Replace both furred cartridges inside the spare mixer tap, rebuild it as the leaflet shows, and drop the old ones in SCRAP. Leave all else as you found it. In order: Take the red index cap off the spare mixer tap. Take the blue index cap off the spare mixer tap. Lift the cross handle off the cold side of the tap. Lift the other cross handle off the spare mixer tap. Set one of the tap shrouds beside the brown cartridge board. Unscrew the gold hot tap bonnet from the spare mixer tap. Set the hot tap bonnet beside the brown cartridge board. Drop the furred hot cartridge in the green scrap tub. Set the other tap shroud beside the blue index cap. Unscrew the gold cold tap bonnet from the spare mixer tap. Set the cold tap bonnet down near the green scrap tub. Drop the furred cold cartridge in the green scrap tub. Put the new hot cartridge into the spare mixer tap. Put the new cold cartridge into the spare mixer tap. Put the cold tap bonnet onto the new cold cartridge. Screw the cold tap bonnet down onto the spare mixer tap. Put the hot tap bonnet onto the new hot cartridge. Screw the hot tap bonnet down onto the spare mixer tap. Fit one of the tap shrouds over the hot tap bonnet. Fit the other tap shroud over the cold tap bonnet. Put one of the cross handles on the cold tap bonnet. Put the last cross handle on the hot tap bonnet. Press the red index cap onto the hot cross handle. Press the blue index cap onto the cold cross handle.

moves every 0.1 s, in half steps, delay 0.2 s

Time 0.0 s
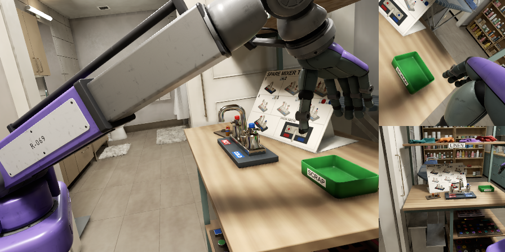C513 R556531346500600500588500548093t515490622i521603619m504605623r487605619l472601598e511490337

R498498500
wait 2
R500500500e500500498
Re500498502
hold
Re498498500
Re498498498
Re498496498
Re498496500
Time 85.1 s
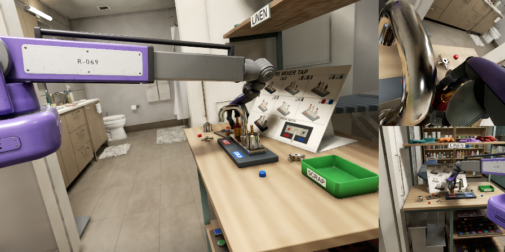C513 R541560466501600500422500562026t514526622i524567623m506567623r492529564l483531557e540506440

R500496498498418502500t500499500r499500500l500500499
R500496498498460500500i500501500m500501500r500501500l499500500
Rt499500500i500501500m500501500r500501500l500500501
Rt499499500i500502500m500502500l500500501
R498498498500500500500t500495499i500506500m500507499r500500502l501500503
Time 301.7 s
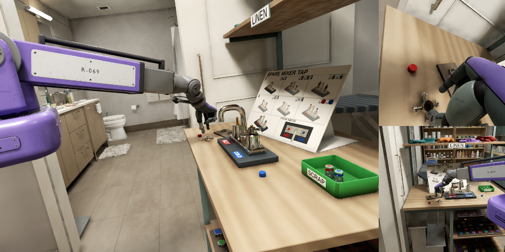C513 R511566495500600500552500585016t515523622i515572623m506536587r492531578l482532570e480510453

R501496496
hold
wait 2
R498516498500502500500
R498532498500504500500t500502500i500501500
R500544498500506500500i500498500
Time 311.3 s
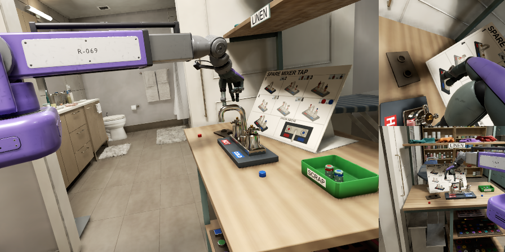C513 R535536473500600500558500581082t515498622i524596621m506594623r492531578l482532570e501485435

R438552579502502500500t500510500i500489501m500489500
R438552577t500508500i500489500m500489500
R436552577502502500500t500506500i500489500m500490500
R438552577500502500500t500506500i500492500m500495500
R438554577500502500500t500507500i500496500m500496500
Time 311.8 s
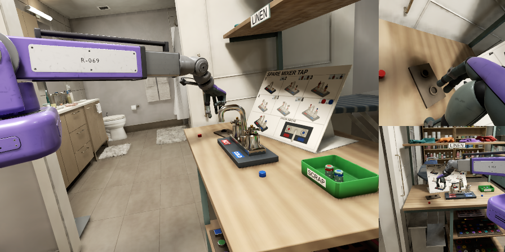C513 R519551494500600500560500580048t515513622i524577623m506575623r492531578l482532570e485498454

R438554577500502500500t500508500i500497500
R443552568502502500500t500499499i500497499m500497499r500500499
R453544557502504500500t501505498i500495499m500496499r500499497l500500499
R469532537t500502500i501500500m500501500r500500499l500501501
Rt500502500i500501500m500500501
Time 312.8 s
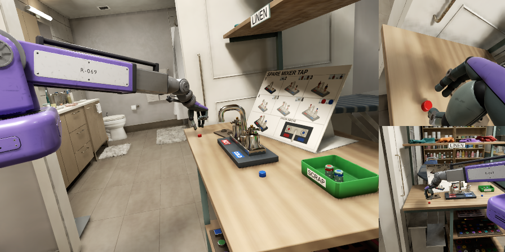C513 R503567515500600500563500578031t515524622i524571623m506571623r491531578l482532570e472511472

R501498496
hold
hold
hold
R500522498
R502544498t500502500m500499500
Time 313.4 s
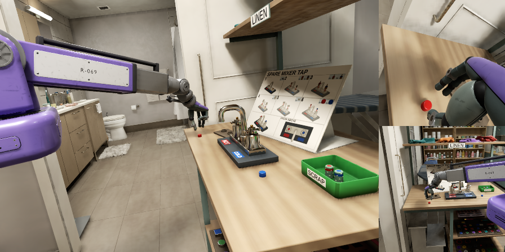C513 R503567515500600500563500578033t515523622i524571623m506572623r492531578l482532570e472511472

R502552498t500505500i500497500m500495500
R500540498t500505500
R500520498t500505500i500497500m500495500
R500506498t500504500i500497500m500495500
Rt500504500i500497500m500495500
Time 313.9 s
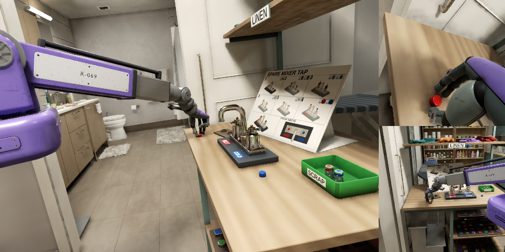C513 R503576515500600500563500578024t515528622i524569623m506567623r492531578l482532570e473519472

Rt500504500i500496500m500495500
Rt500504500i500496500m500495500
Rt500504500i500496500m500495500
Rt499499500i500496500m500501500
Ri500496500m500501500
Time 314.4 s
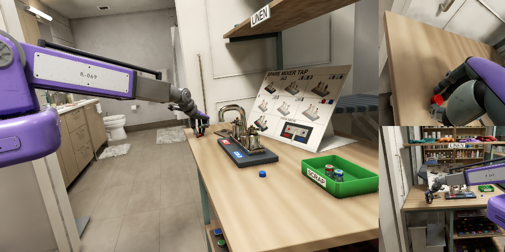C513 R503576515500600500563500578014t516533622i524563623m506561623r492531578l482532570e473519473

Ri500496499
Rt500502500i499499500m500499500
Rt501508498i499498500m500496499r500500498l501500499
Rt501510497m500495498r500499496l501499496
Ri499496499l502499496
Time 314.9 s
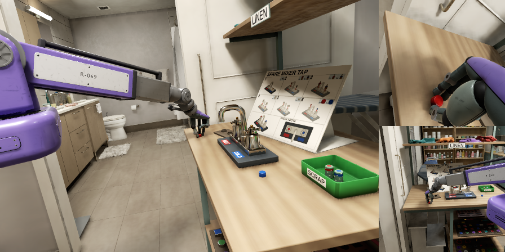C513 R503576515500600500563500578015t515531622i524561622m506561623r492531578l482532570e473519473

Rt501509497i499495499m500495498r500499496l502499496
Rt501510497i499494499m500494498r500499496l502500496
Rr500499496l501499496
Rr500499496l501499496
Rt501511496r500499496l500499496
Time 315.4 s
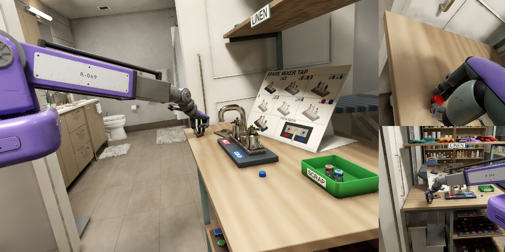C513 R503576515500600500563500578012t515533622i524560622m507560623r492530573l484531563e473519473

R500496498t501512496r500499496
R501488496m499494497r500499496
R505476489i499494499r500499496l500501498
R520462471r500500496
R534452453t501513495
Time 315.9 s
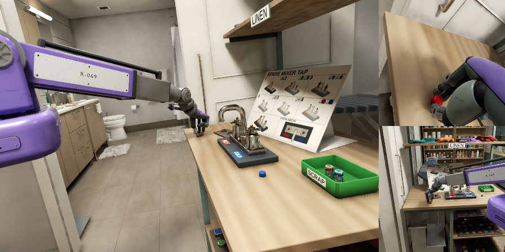C513 R504575514500600500563500578011t515533622i524560622m506559623r492528568l483530559e473518472

R548444437r500500497l501501499
R555442428r500500497
R560442423
R560446421t502514495i499493498m500493497
R560446419
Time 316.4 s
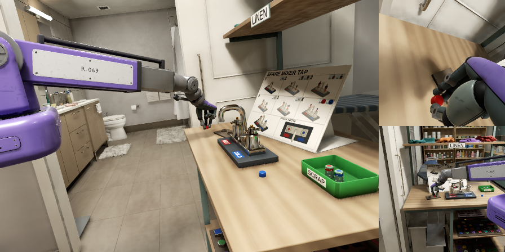C513 R515562500500600500563500578011t515534622i524560622m506559623r492528564l484531556e482507459

R560448419
R562448419t501514495
R562452419
R562454419
R562460419
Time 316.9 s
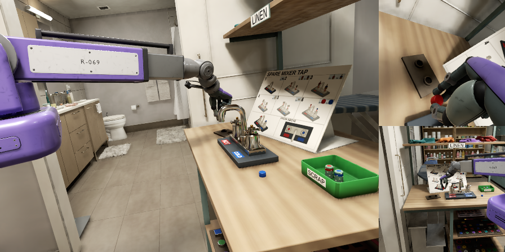C513 R528551483500600500563500578011t515534622i524560622m506559623r492528564l484531556e491499446

R551474432
R539490446
R522500469
hold
hold
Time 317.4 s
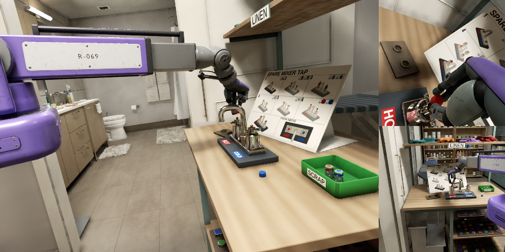C513 R541545466500600500563500578011t515534622i524560622m506559623r492528564l484531556e504493431

hold
hold
hold
R498498500
hold
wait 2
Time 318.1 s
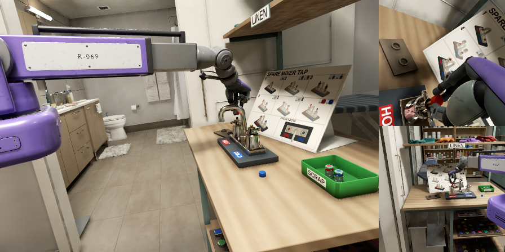C513 R541545466500600500563500578011t515534622i524560622m506559623r492528564l484531556e504493431

R500504498
R500510498
R500514498
R500514498
R500514498
R500512498
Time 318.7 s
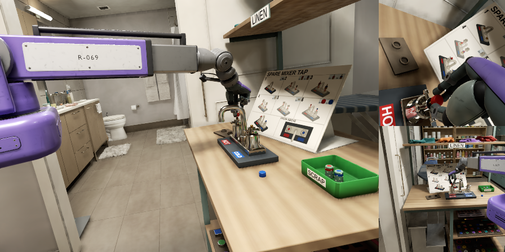C513 R541548466500600500563500578011t515534622i524560622m506559623r492528564l484531556e504495431

hold
hold
R498500500
hold
R500500498
R500500498t501507498i499497499m500497499r500500499
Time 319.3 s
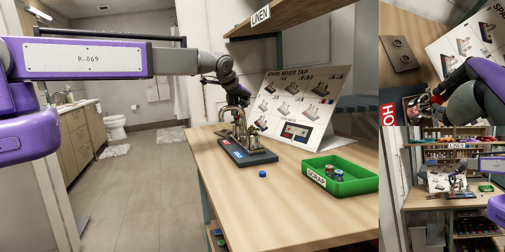C513 R541549466500600500563500578011t515534622i524560622m506559623r492528564l484531556e504496431

Rt501500500i500501500m500501500r500500501
R500502498t500499500r499500500
Rr500500499
Rt500499500i500501500m500501500r500500499
Rt500499500
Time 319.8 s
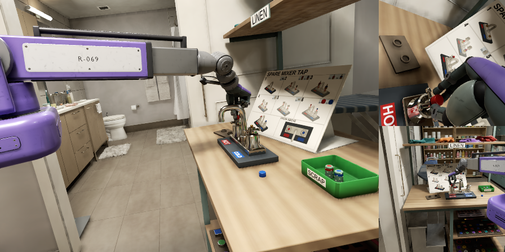C513 R541550466500600500563500578014t515532622i524561622m506561623r492528565l484531556e504497431

Rt500495500i500505500m500505500r500500501l500500501
Ri500506500m500506500r500500504l499500502
R498494498r499502509l499500507
R498490498m500503500l499500510
R495478495r499502508
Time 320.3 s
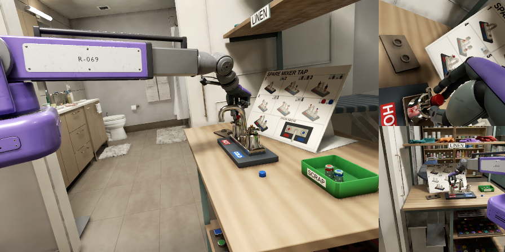C513 R541550466500600500563500578022t515528622i524565622m506565623r492528566l483531557e504497431

R490464487l500501507
R485468480r500501503l500501502
R483492478l500501502
R485512482l500501502
R493520491l500500503
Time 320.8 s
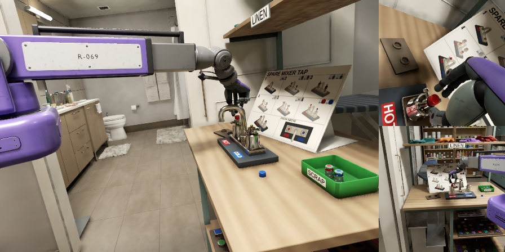C513 R539544464500600500563500578026t515527622i524568622m506568623r491531577l482532568e501493429

R497520496l500500502
R500524498
R497526496498500502500i499500501
hold
R499524496m501502502
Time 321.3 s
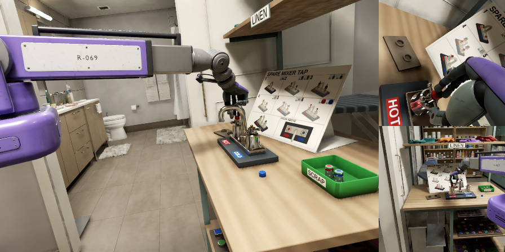C513 R538547462501600501563498578025t515527622i524567622m506567621r491531578l482532570e500495428

hold
Rm501502502
R500522498i499501500m501502503
R500510498
R500496498
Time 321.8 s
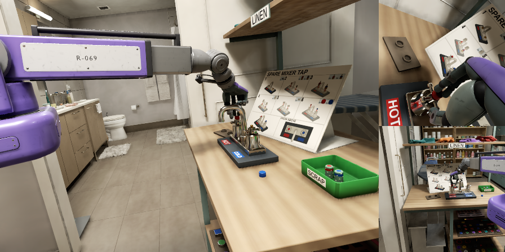C513 R538547462502600502563497578026t515527622i524568623m506567622r491531578l482532570e500495427

R500486498
R500478498
R500480498m500500499
R500488498i501499500m500499499
hold
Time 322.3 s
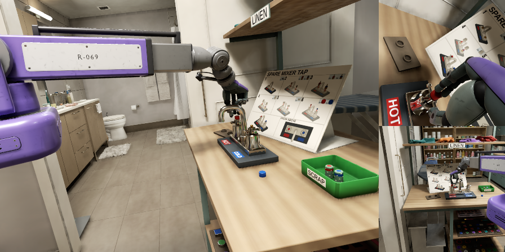C513 R538545462500600500563500578027t515527622i523569623m507569625r491531578l482532570e500493428

Rm500499499
hold
R499482496t500498500i500503499m500502499
R499450494t500497500i500504500m500504500
R502420482
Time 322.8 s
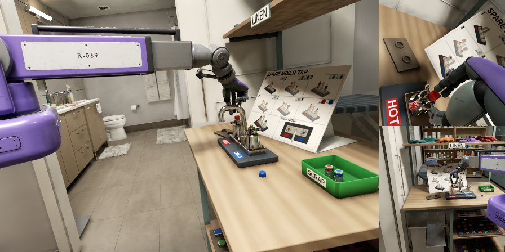C513 R538543462500600500563500578027t515526622i524568623m507568623r491531578l482532570e500491428

R501404462
R503418433
R505450406
R507490390
R506522384
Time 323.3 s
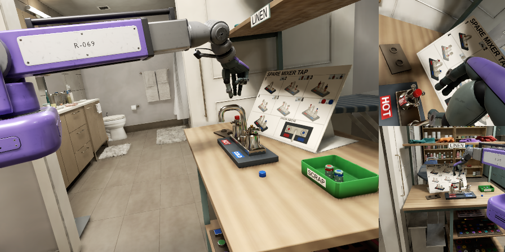C513 R538525451500600500563500578033t515524622i524572623m507572623r491531578l482532570e500476418

R507546388
R506558394
R506568398
R505570404
R506576408
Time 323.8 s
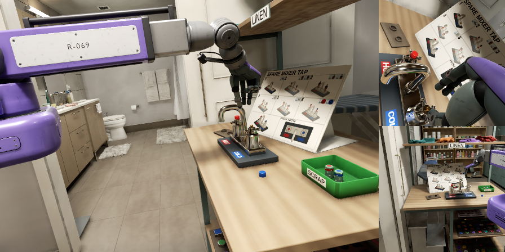C513 R540534427500600500563500578033t515524622i524572623m507572623r491531578l482532570e501482400

R506580410
R504584413
R505586417
R502584429
R503574447
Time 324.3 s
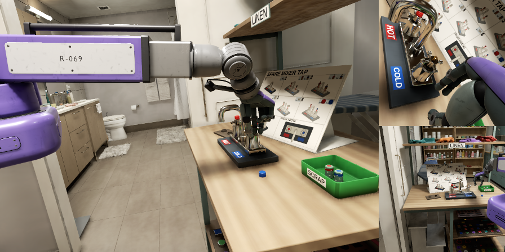C513 R541555403500600501563500578033t515524622i524572623m507572623r491531578l482532570e502501378

R502552467
R500524486
hold
hold
R498524498
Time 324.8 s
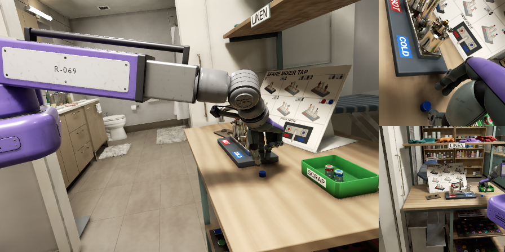C513 R542567395500600500563500578033t515524622i524572623m507572623r491531578l482532570e503510372

R498548498t500502500i500495500m500498500
R498554498t500506500i500492500m500495500
R500540500i500491499
R498522500t500505500i500492499m500495500
Rt500504500i500494499m500495500
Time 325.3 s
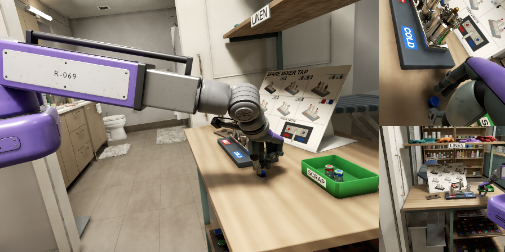C513 R541575395500600500563500578023t515528622i524565623m507568623r491531578l482532570e503518372

Rt500504500m500495500
Rt500504500i500497499m500495500
Rt500499500i500499500m500495500
Rt500499500i499500500m500495500
Rt501506498i499499500m499499499
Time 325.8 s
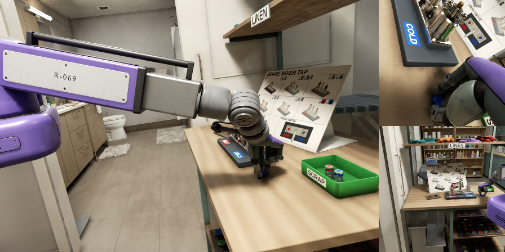C513 R541576395500600500563500578014t515531622i524559622m507561623r491531578l482532570e503519372

Rt502513496i499496499m499498498r500499496l501500497
Rt501511496i499497499l502499496
Rt501509497i499496499m500496498r500499496
Ri499494499m500495498r500499496l502499496
R500492500t500509498m500494498r500499496l501499496
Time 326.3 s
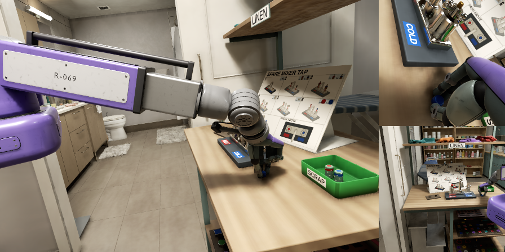C513 R541576395500600500563500578012t515534621i523560622m506561623r492530575l483531566e503519372

R500480500t500509497r500499496l501499496
R501458504t501510497r500499496l501499496
R500432512t501511496r500499496
R502412526r500499496l500500498
R504402544t502512496r500499496
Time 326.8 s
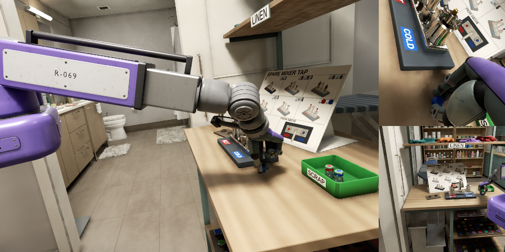C513 R541569396500600500563500578011t514533622i524558622m506561623r492529570l484530560e503513373

R507406564t502513495i499494498m500494497r500500496l500501499
R507418580t502514495m500493497l500501499
R508432592r500500497l500501499
R509446600r500500497
R509466596
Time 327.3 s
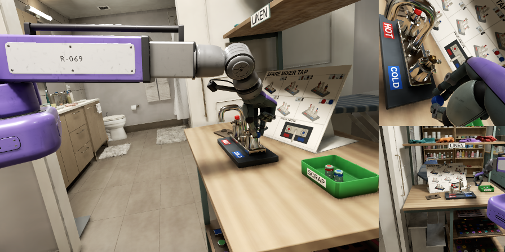C513 R543548412500600499563501578011t515534621i524559622m507561623r492528566l483531557e504495386

R507490580
R503502554
R502504526
R499500506
hold
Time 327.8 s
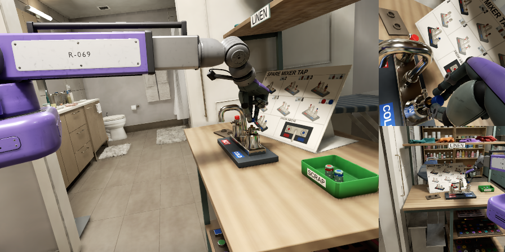C513 R545545429500600499563501578011t515534621i524559622m507561623r492528564l483531557e506492400

hold
R498506498
R498512498
R498514498
R500514498
R500514498
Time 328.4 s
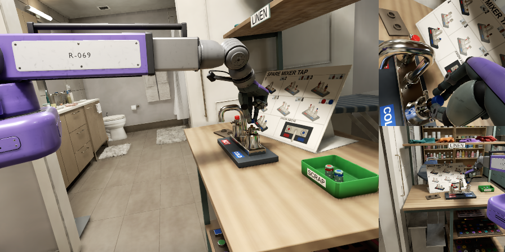C513 R545547429500600500563500578011t515534621i524559622m507561623r492528564l483531557e506494400

R500512500
hold
R498502498
hold
Rt501512496i498493498l501500500
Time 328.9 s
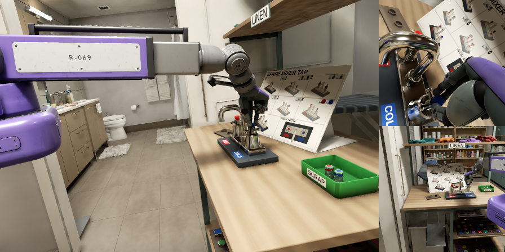C513 R545549429500600500563500578011t515534621i524559622m507561623r492528564l483531557e506496400

hold
Rt501506498i499496499m500496498
R500502498t500501500i501500500m500501500r500500501l500500501
Rt500499500r500500501
Ri500501500m500501500r499500500
Rt500499500m500501500r500500499
Rt500499500i499501500m500501500
